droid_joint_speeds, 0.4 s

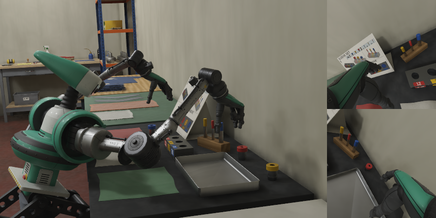R joints 98 72 -32 80 81 -96 -7, 574 -488 177, -1 0 -100, 99 17 -1, 90, tips 15 -7 124, 23 96 126, 6 100 125, -10 40 66, -22 39 60. L joints 138 24 -79 92 80 -97 67, 572 10 215, 0 0 -100, -100 0 0, 96, tips 15 12 123, 21 -106 124, 4 -106 125, -13 -107 122, -28 -104 102. Torso joints 74. Base. Camera -314 -1609 526, 48 86 -19, 87 -49 -5

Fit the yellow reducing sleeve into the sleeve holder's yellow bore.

[0.01, -0.10, -0.10, -0.22, -0.42, 0.16, 0.32, 0.33, 0.000, 0.018, 0.001, 0.000, -0.016, 0.000, 0.000, -0.019, 0.000, 0.000, 0.000, 0.000, 0.000, 0.000, 0.000, 0.00, 0.00, 0.00, 0.00, 0.00, 0.00, 0.00, 0.00, 0.000, 0.000, 0.000, 0.000, 0.000, 0.000, 0.000, 0.000, 0.000, 0.000, 0.000, 0.000, 0.000, 0.000, 0.000, 0.000, 0.000, 0.000, 0.000]
